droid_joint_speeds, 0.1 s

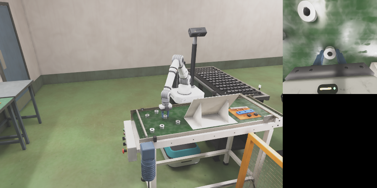R joints 41 39 98 0 43 -46, 485 -369 20, 0 -1 -100, -10 100 -1, 39. Torso joints 580. Base. Camera 1935 -857 932, -90 17 -41, 20 98 -3

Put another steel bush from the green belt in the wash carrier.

[0.00, -0.08, -0.01, 0.00, 0.08, 0.00, 0.75, 0.001, 0.000, 0.000, 0.00]
